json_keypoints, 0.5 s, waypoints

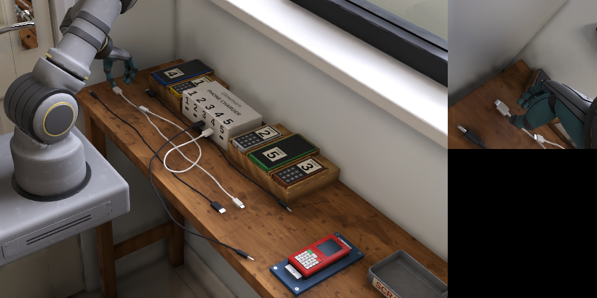R 380 322 843, 0 0 -100, 100 1 0, 23, tips 13 22 105, 18 57 105, 3 57 105. Base. Camera -267 -941 1689, 50 63 -60, 81 -59 5
{"arm": {"points": [380.5, 322.5, 962.5, 358.7, 322.0, 842.6, 401.7, 322.4, 842.5], "thumb": [12.5, 21.6, 104.8], "index": [17.6, 57.0, 105.2], "middle": [3.4, 57.4, 105.3]}, "base": [0.0, 0.0, 0.000]}

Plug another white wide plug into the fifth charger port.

{"arm": {"points": [381.8, 338.6, 934.4, 359.0, 338.2, 814.4, 404.0, 338.0, 814.3], "thumb": [12.6, 20.4, 104.8], "index": [17.6, 58.2, 105.3], "middle": [3.4, 58.5, 105.3]}, "base": [0.1, 0.0, 0.000]}
